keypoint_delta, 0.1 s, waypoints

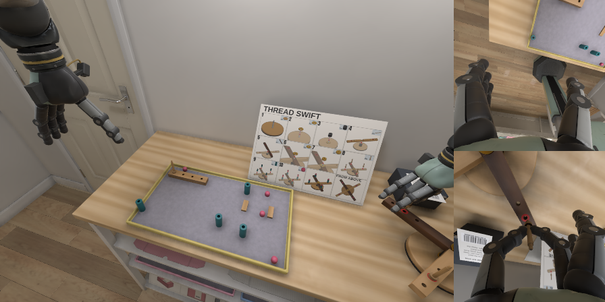R 541 484 363, -8 100 -1, -99 -8 -14, 2, tips 0 -11 144, 23 77 145, 0 8 146, -23 79 145. L -316 258 370, 0 100 0, 99 0 -12, 126, tips 0 76 145, 23 -74 147, 0 -74 147, -23 -74 147. Base. Camera 613, 0 64 77, 100 0 0

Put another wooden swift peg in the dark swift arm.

R503507499497500500506501501t500515493i500501500m500477487r500500500 L499500500 B500501500
